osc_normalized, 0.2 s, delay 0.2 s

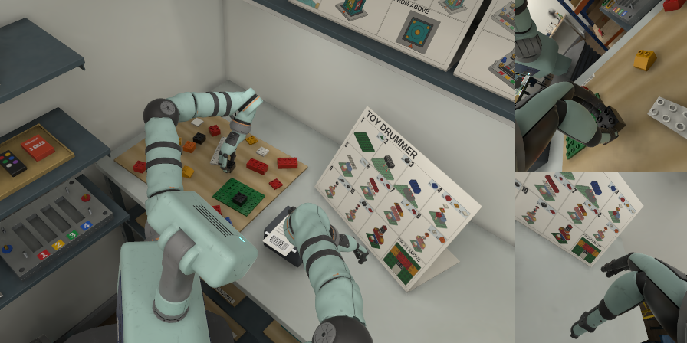R 461 86 186, 0 0 -100, 100 0 0, 81, tips 13 -10 103, 18 89 104, 3 90 105. L 291 571 54, 0 0 -100, 67 74 0, 26, tips 13 -20 104, 17 -58 105, 3 -59 105. Base. Camera 134 -476 1140, 16 67 -73, 98 -22 1

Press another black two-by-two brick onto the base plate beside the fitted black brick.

[0.000, 0.000, 0.000, 0.000, 0.000, 0.000, -1.00, 0.000, 0.000, 0.000, 0.000, 0.000, 0.000, 0.000, 0.000, 0.000, -0.032, -0.237, -0.023, 0.005, 0.000, -0.061, 0.72, 0.000, 0.000, 0.000, 0.000, 0.000, 0.000, 0.000, 0.000, 0.000, 0.000, 0.000, 0.000]
